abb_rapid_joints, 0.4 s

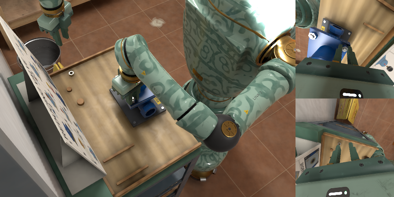R joints 125 42 -108 83 -109 110 -117, 565 -272 146, -1 -1 -100, -87 -49 1, 27. L joints 98 17 -71 95 142 -138 -130, 484 43 130, 0 0 -100, 99 17 0, 16. Torso joints 257. Base. Camera 741 456 898, -33 -42 -84, -83 55 4
T_ROB_R: MoveAbsJ [124.5,41.6,-108.1,83.3,-108.5,110.4,-116.5], vmax, fine, tool0;
T_ROB_R: g_MoveTo 26.6;
T_ROB_L: MoveAbsJ [98.4,16.8,-71.3,95.1,141.5,-138.4,-129.9], vmax, fine, tool0;
T_ROB_L: g_MoveTo 16.3;
Set_torso [256.7];
Set_base [0.0,0.0,0.0];

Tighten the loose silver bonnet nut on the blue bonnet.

T_ROB_R: MoveAbsJ [124.5,41.7,-108.1,83.3,-108.5,110.4,-116.5], vmax, fine, tool0;
T_ROB_L: MoveAbsJ [94.9,15.6,-67.0,95.2,143.9,-146.0,-154.1], vmax, fine, tool0;
T_ROB_L: g_MoveTo 27.3;
Set_base [0.0,0.1,0.0];
